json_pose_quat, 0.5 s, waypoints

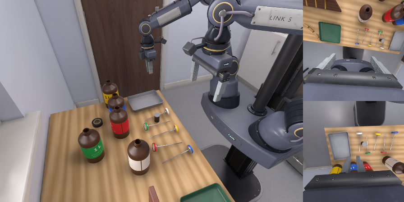R 391 -390 290, -4 10 -99, 2 99 10, 17. L 377 22 445, 0 0 -100, 0 -100 0, 110. Camera 714 366 764, -31 -70 -64, -91 40 0
{"right": {"position": [0.391, -0.390, 0.290], "rotation": [0.021, -0.010, -0.998, -0.052], "gripper": 0.017}, "left": {"position": [0.377, 0.022, 0.445], "rotation": [0.001, -1.000, 0.000, 0.001], "gripper": 0.110}}

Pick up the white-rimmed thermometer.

{"right": {"position": [0.374, -0.331, 0.106], "rotation": [0.047, -0.025, -0.992, -0.114]}, "left": {"rotation": [0.000, -1.000, 0.000, 0.000]}}
